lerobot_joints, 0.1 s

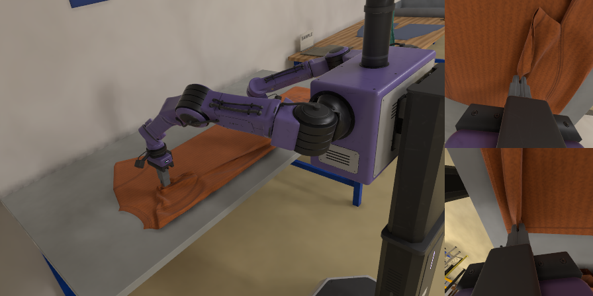R joints 80 26 80 65 -45 -108 -18, 532 -165 837, -34 0 -94, 94 2 -34, 3. L joints 104 23 25 54 -19 -66 -65, 632 337 843, 0 0 -100, -100 -2 0, 3. Torso joints 764. Base. Camera -321 838 1557, 67 -55 -50, -69 -71 -13
{"right_j1.pos": 80.1, "right_j2.pos": 26.2, "right_j3.pos": 80.5, "right_j4.pos": 65.2, "right_j5.pos": -45.2, "right_j6.pos": -108.4, "right_j7.pos": -18.3, "right_grip.pos": 3, "left_j1.pos": 103.6, "left_j2.pos": 23.2, "left_j3.pos": 25.1, "left_j4.pos": 54.1, "left_j5.pos": -18.6, "left_j6.pos": -66.0, "left_j7.pos": -65.0, "left_grip.pos": 3, "t1.pos": 764.2, "forward.pos": 0.0, "left.pos": 0.0, "turn_left.pos": 0.0}

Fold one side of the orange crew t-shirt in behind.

{"right_j1.pos": 80.1, "right_j2.pos": 26.2, "right_j3.pos": 80.5, "right_j4.pos": 65.1, "right_j5.pos": -45.2, "right_j6.pos": -108.4, "right_j7.pos": -18.3, "right_grip.pos": 1, "left_j1.pos": 103.6, "left_j2.pos": 23.2, "left_j3.pos": 25.1, "left_j4.pos": 54.0, "left_j5.pos": -18.6, "left_j6.pos": -66.0, "left_j7.pos": -65.0, "left_grip.pos": 0, "t1.pos": 764.2, "forward.pos": 0.0, "left.pos": 0.0, "turn_left.pos": 0.0}
